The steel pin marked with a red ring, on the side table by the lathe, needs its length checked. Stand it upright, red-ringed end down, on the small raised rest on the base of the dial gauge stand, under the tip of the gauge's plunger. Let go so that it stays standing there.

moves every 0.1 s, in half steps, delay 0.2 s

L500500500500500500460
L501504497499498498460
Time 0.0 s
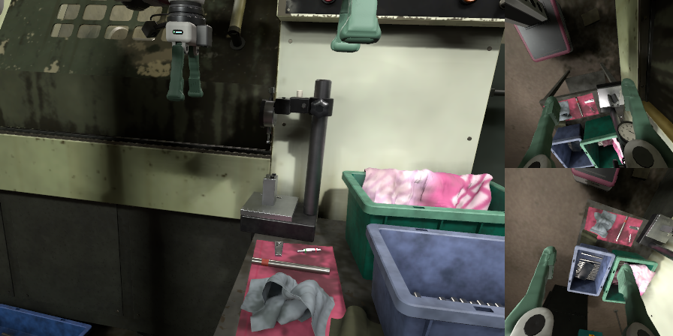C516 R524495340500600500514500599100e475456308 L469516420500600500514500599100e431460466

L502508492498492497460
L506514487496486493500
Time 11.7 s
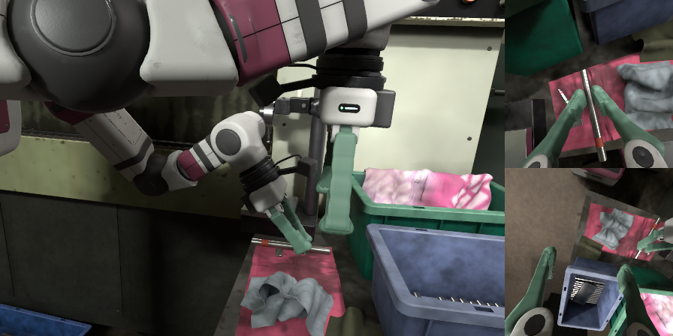C516 R524538339500600500514500599100e475499308 L526573384558581489482500402010e451556423

L495484507492506474500
L494482506492506470500
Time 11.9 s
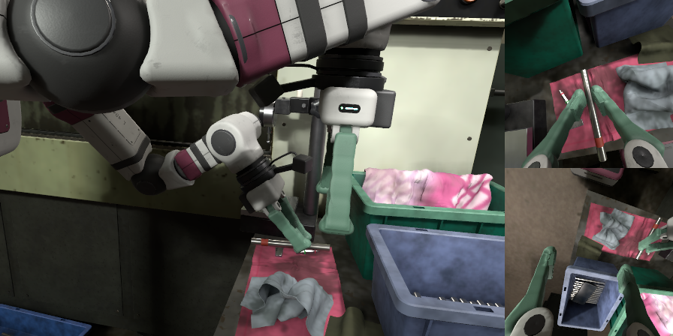C516 R524538340500600500514500599100e475499308 L526571384563576486480498402010e447557426

L494480506490508466500
L494478506488508467500
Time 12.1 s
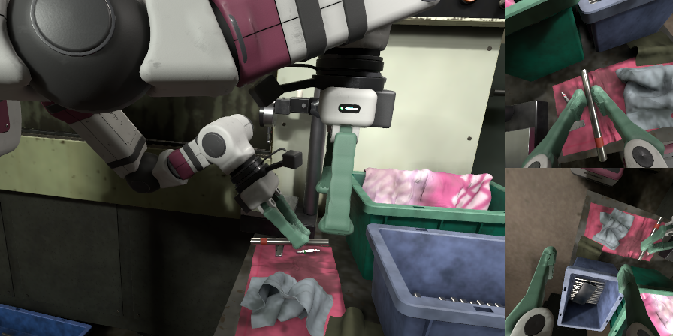C516 R524538340500600500514500599100e475499308 L525570385570569482478498403010e442557429

L492478507488506467500
L491478508490506466500
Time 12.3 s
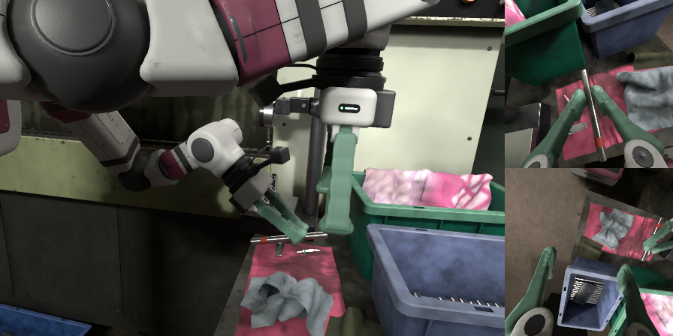C516 R524538340500600500514500599100e475499308 L524567386578559477474497403010e436557433

L490478510490506466500
L489478513490506466500
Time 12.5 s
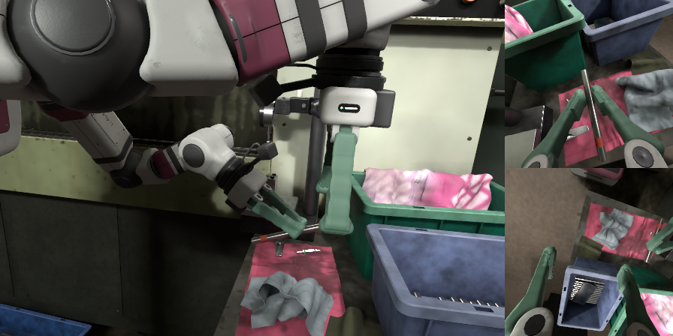C516 R524538340500600500514500599100e475499308 L524565387584548473472496404010e430557436

L487478514490504466500
L486476520490502466500
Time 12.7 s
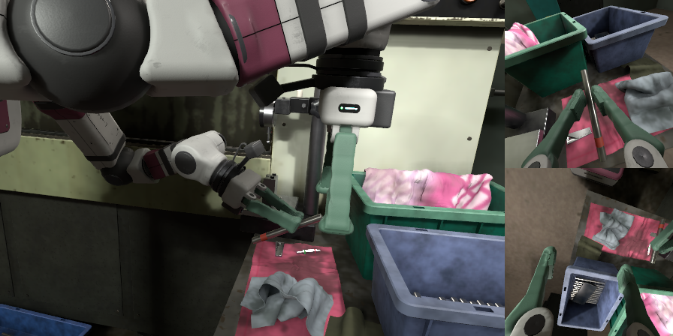C516 R524538340500600500514500599100e475499308 L522563388588536469469496405010e424556439

L480474525490500466500
L476472530492498466500
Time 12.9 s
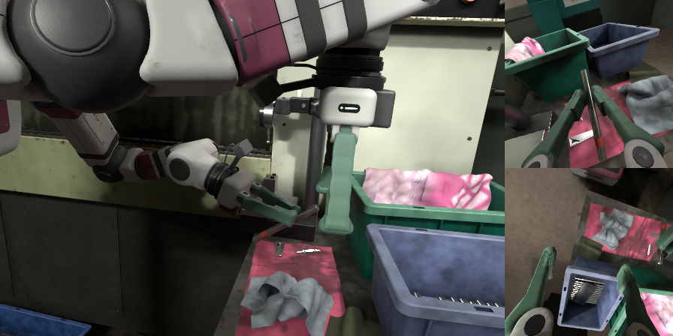C516 R524538340500600500514500599100e475499308 L521560390591524467467496406010e419556440

L473468538492492466500
L472466548493486467500
